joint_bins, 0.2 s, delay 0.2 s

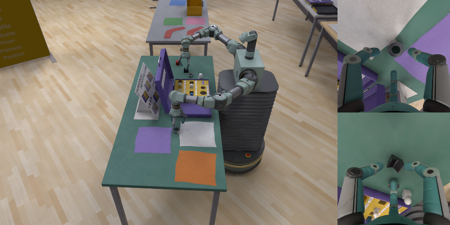R joints 112 54 -116 93 -107 98 6, 511 -360 80, 0 0 -100, -100 1 0, 54, tips 0 -35 147, 30 18 146, -30 17 146. L joints 101 53 -101 68 -119 110 53, 562 449 86, 0 0 -100, 26 96 0, 72, tips 0 44 147, 38 -22 146, -38 -22 146. Torso joints 253. Base. Camera 485 1786 1354, 7 -75 -66, -100 -7 -4

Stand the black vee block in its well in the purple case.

128 128 128 128 128 128 128 97 128 128 128 128 128 128 128 128 128 128 128 128 128 128 128 128 128 128 128 128 128 128 128 128 128 128 128 128 128 128
